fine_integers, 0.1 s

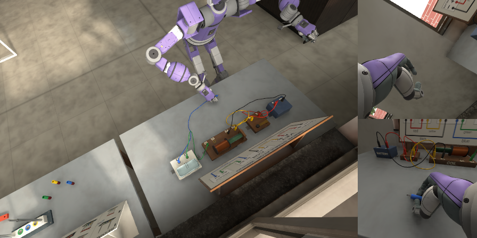R 451 -221 -3, 4 52 -86, 100 -6 1, 3, tips 18 33 106, 18 57 108, 6 43 74, -10 40 66. L 546 371 243, 49 40 -77, -87 16 -47, 13, tips 17 -27 106, 17 -68 108, 6 -43 74, -10 -40 66. Base. Camera 1057 -681 1158, -45 12 -88, 46 88 -12
45146,-22133,-315,-19808,-18649,-5602,263,1789,3251,10642,1839,5735,10828,610,4294,7380,-1015,3986,6561,54650,37077,24318,-16855,17812,-635,1340,1690,-2704,10644,1715,-6757,10770,641,-4331,7415,-992,-4036,6557,0,0,0

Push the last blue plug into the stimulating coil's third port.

45142,-22234,-315,-19818,-18619,-5565,0,1789,3551,10442,1939,5335,10528,610,4394,7280,-1015,4086,6461,54674,37060,24318,-16854,17813,-632,1380,1688,-2633,10653,1703,-6750,10762,637,-4335,7430,-994,-4053,6540,3,13,0
